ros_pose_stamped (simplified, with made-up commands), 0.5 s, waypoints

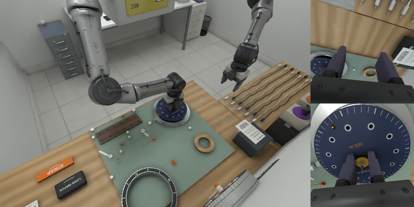R 325 -7 60, 0 0 -100, 14 99 0, 24. L 450 247 191, 0 1 -100, 100 9 0, 60. Base. Camera 736 -409 756, -52 37 -77, 56 83 2
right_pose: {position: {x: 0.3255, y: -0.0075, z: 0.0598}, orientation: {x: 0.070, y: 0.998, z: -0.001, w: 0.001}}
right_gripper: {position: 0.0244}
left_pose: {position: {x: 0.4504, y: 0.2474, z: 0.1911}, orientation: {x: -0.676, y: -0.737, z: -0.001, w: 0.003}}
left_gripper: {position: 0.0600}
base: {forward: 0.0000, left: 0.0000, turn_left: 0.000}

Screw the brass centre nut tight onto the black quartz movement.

right_pose: {position: {x: 0.3246, y: -0.0068, z: 0.0596}, orientation: {x: 0.560, y: 0.828, z: -0.003, w: -0.001}}
right_gripper: {position: 0.0000}
left_pose: {position: {x: 0.4505, y: 0.2477, z: 0.1910}, orientation: {x: -0.676, y: -0.737, z: -0.001, w: 0.003}}
